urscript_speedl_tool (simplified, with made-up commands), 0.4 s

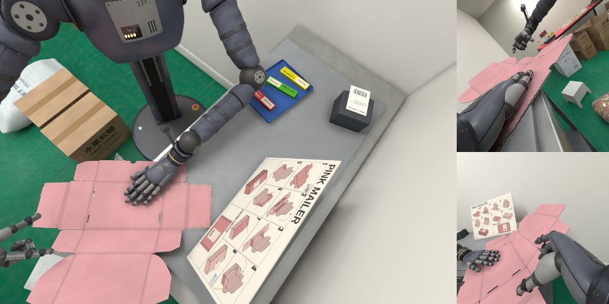R -458 676 0, 72 54 44, 60 -17 -78, 69, tips 15 -10 124, 15 104 124, 6 44 74, -10 40 66, -21 39 60. L -216 813 169, -31 90 -31, 64 44 63, 30, tips 54 -104 74, 27 -143 97, 5 -154 102, -18 -145 97, -41 -125 83. Camera 1617, 6 94 34, 100 -7 0

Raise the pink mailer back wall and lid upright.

right: speedl(in_tool([0.004, 0.017, -0.023, -0.17, 0.81, 0.90]), a=5)
right: rq_move(72)
right: set_thumb([0.000, 0.000, 0.000])
right: set_index([0.000, 0.000, 0.000])
right: set_middle([0.000, 0.000, 0.000])
right: set_ring([0.000, 0.000, 0.000])
right: set_little([0.000, 0.000, 0.000])
left: speedl(in_tool([0.000, 0.000, 0.000, 0.00, 0.00, 0.00]), a=5)
left: rq_move(216)
left: set_thumb([0.009, 0.003, 0.000])
left: set_index([0.000, 0.000, 0.000])
left: set_middle([0.000, 0.000, 0.000])
left: set_ring([0.000, 0.000, 0.000])
left: set_little([0.000, 0.000, 0.000])
